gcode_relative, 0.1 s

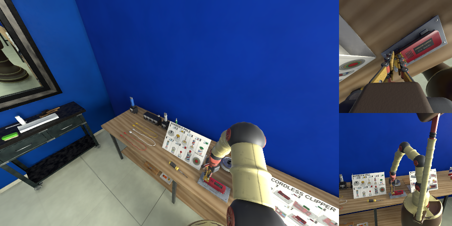R 464 -203 71, -1 0 -100, -97 -24 1, 8. Base. Camera 64 175 1013, 80 -13 -59, -16 -99 0

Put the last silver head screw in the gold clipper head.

G91 G1 X-1.3 Y0.3 Z0.0 A-0.2 B0.1 C-12.8 S0.3
